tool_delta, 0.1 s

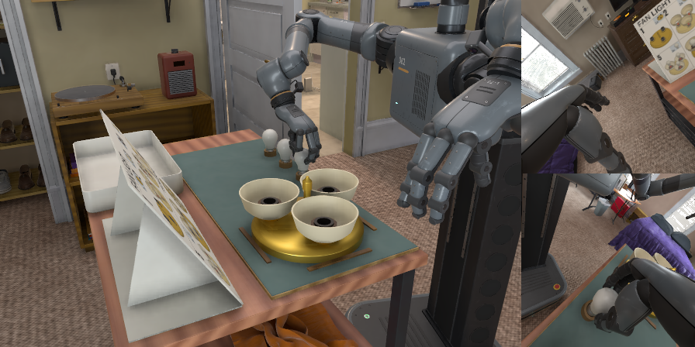R 97 439 1084, -1 100 0, 58 0 -81, 40, tips 16 19 123, 26 76 125, 6 76 124, -13 40 62. L 217 241 474, 0 100 0, 88 -1 47, 96, tips 17 13 122, 29 -106 123, 6 -107 125, -18 -107 121. Camera 518, -1 41 91, 100 3 0

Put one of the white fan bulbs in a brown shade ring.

R499503466500500498485t501517497i499489498m500491498r500500497 L500500500
